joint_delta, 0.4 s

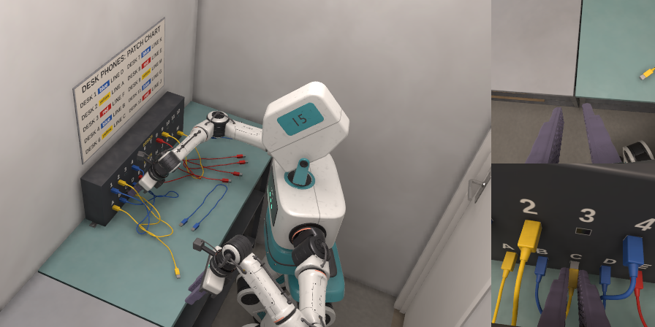R joints 88 31 -86 91 54 -89 84, 627 -195 69, 52 -23 -82, -42 -91 0, 13. L joints 119 83 -84 123 101 -96 30, 399 348 214, 40 -9 -91, -21 -98 0, 28. Torso joints 302. Camera 435 1189 1472, -11 -74 -66, -99 5 12

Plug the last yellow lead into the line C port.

R499496502474499513481487 L499499499499499500500500
